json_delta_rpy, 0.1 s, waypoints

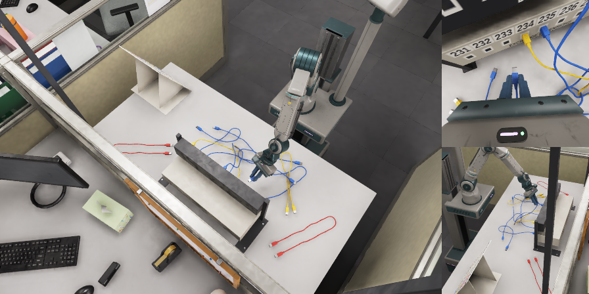R 585 72 99, 51 -15 -85, -30 -95 -1, 13. Base. Camera 1088 348 1431, -35 -33 -88, -63 77 -4

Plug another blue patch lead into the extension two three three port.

{"arm": {"position": {"x": -3.9, "y": -7.7, "z": 4.0}, "rotation": {"roll": 0.0, "pitch": 0.0, "yaw": 8.8}, "grip": 0.00}, "base": {"forward": -0.2, "left": 0.0, "turn_left": 0.0}}
